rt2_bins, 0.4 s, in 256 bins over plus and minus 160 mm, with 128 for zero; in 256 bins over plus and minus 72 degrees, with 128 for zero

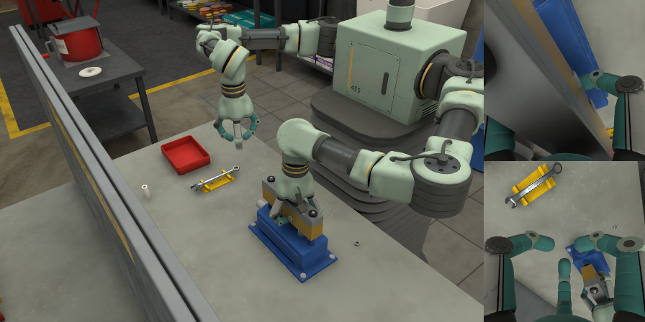R 459 -126 189, 0 0 -100, -50 86 0, 29, tips 0 -23 132, 20 11 133, -20 11 133. L 463 111 89, 3 0 -100, 100 0 3, 29, tips 0 23 133, 19 -11 132, -19 -12 133. Base. Camera 893 621 777, -40 -69 -60, -83 55 -7

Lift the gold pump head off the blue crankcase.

0 128 128 128 128 128 128 203 128 128 128 128 128 128 128 128 128 128 128 152 128 128 128 230 128 127 128 128 129 129 128 128 128 128 128 128
